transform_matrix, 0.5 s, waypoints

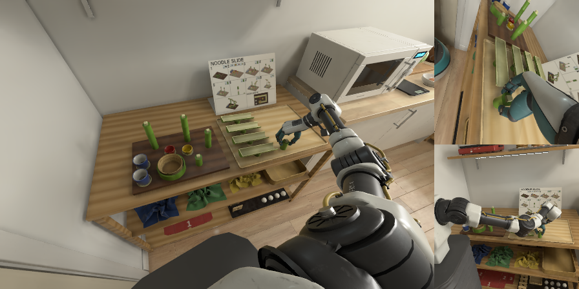R 388 -598 854, 0 0 -100, 64 77 0, 26, tips 15 24 124, 24 64 126, 7 65 125, -10 40 62, -21 39 56. Base. Head -29 47. Camera 77 -45 1450, 57 -32 -75, -48 -88 1
matrix: -0.769 0.639 0.001 0.388 0.639 0.769 -0.001 -0.598 -0.002 0.000 -1.000 0.854; gripper: 0.026; thumb: 0.015 0.024 0.124; index: 0.024 0.064 0.126; middle: 0.007 0.065 0.125; ring: -0.010 0.040 0.062; little: -0.021 0.039 0.056
base: 0.000 0.000 0.000
head: -0.499 0.819

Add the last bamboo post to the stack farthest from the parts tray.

matrix: -0.768 0.640 -0.002 0.418 0.640 0.768 -0.001 -0.541 0.001 -0.002 -1.000 0.910; gripper: 0.011; thumb: 0.017 0.034 0.122; index: 0.023 0.059 0.124; middle: 0.007 0.062 0.124; ring: -0.010 0.040 0.058; little: -0.020 0.039 0.052
base: 0.000 -0.001 0.000
